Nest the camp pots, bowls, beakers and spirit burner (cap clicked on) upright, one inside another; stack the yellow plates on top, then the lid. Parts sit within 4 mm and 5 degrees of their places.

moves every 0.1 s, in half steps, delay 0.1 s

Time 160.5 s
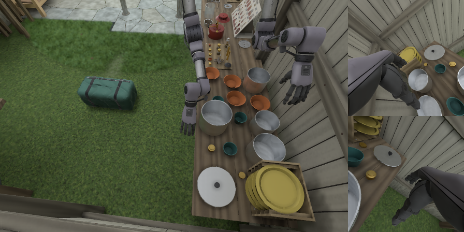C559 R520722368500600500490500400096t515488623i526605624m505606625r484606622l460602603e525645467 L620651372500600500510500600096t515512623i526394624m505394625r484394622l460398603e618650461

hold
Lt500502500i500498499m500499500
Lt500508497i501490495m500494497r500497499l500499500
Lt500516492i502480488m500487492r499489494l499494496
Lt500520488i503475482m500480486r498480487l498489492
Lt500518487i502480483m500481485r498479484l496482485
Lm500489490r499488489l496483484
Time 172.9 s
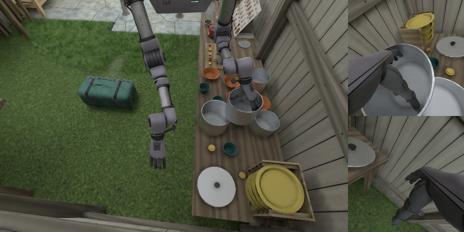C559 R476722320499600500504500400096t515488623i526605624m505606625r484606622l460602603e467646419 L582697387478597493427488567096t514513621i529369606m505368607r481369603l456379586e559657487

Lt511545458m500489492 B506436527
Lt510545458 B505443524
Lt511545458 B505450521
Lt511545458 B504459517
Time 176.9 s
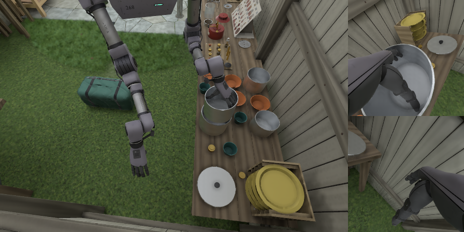C559 R457722313500600499514499401096t515488623i526605624m505606625r484606622l460602603e438646410 L556698389479597491420488559096t514514621i529370606m505369608r481369603l456379587e523657487

Lt511544459
Lt511544459
Lt511544459i501493495
Lt511544459
Lt511544459
Lt510544459i501493495
Lt510544459
Lt511544459
Lt511544459
Lt511544459
Lt510544459
Lt510544459
Lt511544459m500490494l496486472
Lt511544459
Lt511544459m500490493
Lt511544459
Lt511544459m500491493
Lt511544459
Lt511544459
Lt511544459l496486471
Lt511544459
Lt511544459
Lt511544458i501493494
Lt511544459m500491492
Lt511544459
Lt511544458l496485471
Lt511544459m500490493
Lt510544459
Lt510544459m500489493
Lt511544459
Lt511544459l496486473
Lt511544459
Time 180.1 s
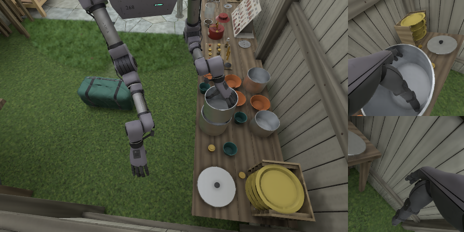C559 R457722313500600499514499401096t515488623i526605624m505606625r484606622l460602603e438646410 L556698389479597491420488559096t515514621i529370606m505369608r481369603l456379586e523657487

Lt510544459l496485472
L502504500503500503500t510544459
L506514501506500509500t510544459l497487479
L509526502506498511500t510544459l497487479
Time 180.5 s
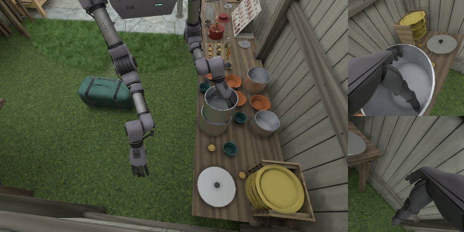C559 R457722313500600499514499401096t515488623i526605624m505606625r484606622l460602603e438646410 L556699390476597493421484559096t515514621i529370606m505369608r481369603l456379586e526657486

L507536503506498509500t510544459l497488481
L504554501505500505500t510543459m500489492
L502572500t510543459l497488483
L500584500t509543459m500488492
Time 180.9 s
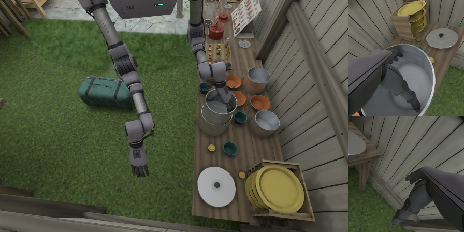C559 R457722313500600499514499401096t515488623i526605624m505606625r484606622l460602603e438646410 L557711390471596496421479558096t516515621i529370607m505370608r481369603l456380586e528657485

L498584500t509543459l497489484
L500584500t509543459i501492493m500488491l497489485
L502584500t509543459
L500574500t508542459i501491493m500487490l497489485
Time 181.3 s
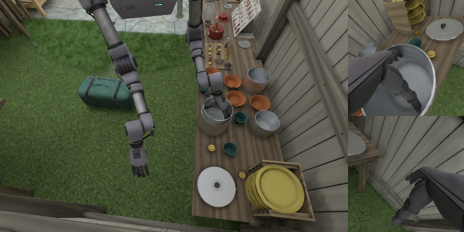C559 R457722313500600499514499401096t515488623i526605624m505606625r484606622l460602603e438646410 L557729390471596496422479558096t517515621i529371607m505371609r481369603l456381588e526658482

L500558500t508542459m500486490l497489485
L500544500t508542459l497489486
L500532500t507541462i501493496m500488493r500503503l498491488
L502518500t507541461r500502502l498491489
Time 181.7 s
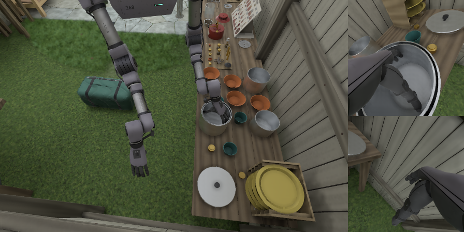C559 R457722313500600499514499401096t515488623i526605624m505606625r484606622l460602603e438646410 L557739390471596496421479558096t518516621i529371607m505371609r481370604l457382590e525659478

L505506497t505535470i501494496m500490494r500499500l498493490
L507500496t500522485i500502501m500500501r500502502l499496496
L505500497t498517490i500502502m500499500r500501501l500498499
L505502497t498513493i500504503m500502502r500504503l500499500
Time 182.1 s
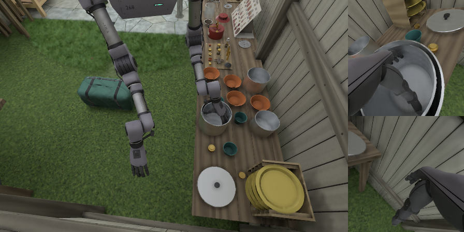C559 R457722313500600499514499401096t515488623i526605624m505606625r484606622l460602603e438646410 L558740389472596496421480558096t516520618i528375611m505375612r482372606l457383592e526659477

L507502496t499507497i500501501m500499500r501506505l500501501
L507502496t500496503i500506503m500502501r501506505
L505500497t500485507i500510504m500504501
Lt500482507i500510504
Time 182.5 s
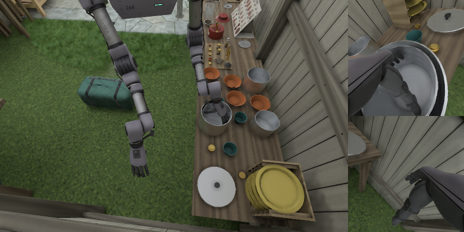C559 R457722313500600499514499401096t515488623i526605624m505606625r484606622l460602603e438646410 L559740389472596496421479558096t515516621i527381614m505379614r482378612l457385593e527659476

Li500506503m500503501
Lt501513494i500500503m500504505r501506504l501505504
Lt500521492i501492498m500496500r500500501l500501501
Lt500515494i501495498m500498501r500502502l501503503
